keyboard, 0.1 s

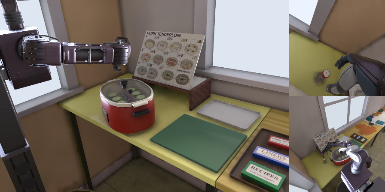R -195 428 1296, -2 100 -1, -40 0 92, 52, tips 13 7 104, 20 72 106, 6 71 105, -8 34 55, -18 33 50. Base. Camera 628, -3 43 90, 100 8 0

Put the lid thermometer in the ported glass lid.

> a3 f18 w10 x1
